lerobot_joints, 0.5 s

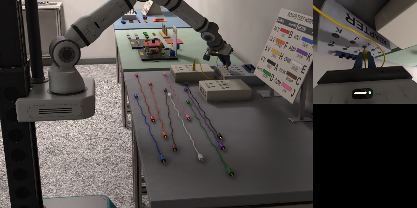R joints -13 49 79 53 24 -75, 798 237 87, 50 44 -75, -68 73 -2, 13. Torso joints 462. Base. Camera 218 -1826 590, 11 94 -32, 99 -12 -1
{"j1.pos": -12.5, "j2.pos": 48.5, "j3.pos": 78.8, "j4.pos": 52.7, "j5.pos": 23.7, "j6.pos": -74.6, "grip.pos": 12, "t1.pos": 461.7, "forward.pos": 0.0, "left.pos": 0.0, "turn_left.pos": 0.0}

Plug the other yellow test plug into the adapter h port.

{"j1.pos": -12.6, "j2.pos": 49.4, "j3.pos": 78.7, "j4.pos": 52.8, "j5.pos": 23.3, "j6.pos": -74.9, "grip.pos": 0, "t1.pos": 461.5, "forward.pos": 0.0, "left.pos": 0.0, "turn_left.pos": 0.0}
